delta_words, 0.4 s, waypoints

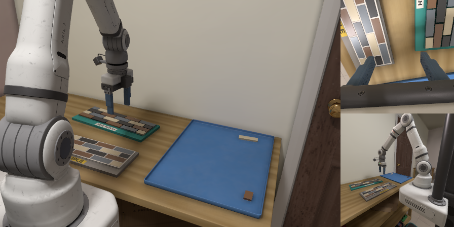R -161 391 895, 0 100 1, 48 -1 88, 80. Base. Camera 549, 2 42 91, 100 -4 0

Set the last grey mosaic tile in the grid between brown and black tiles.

R left 1 up 2 near 6 tipaway 0 B500500500
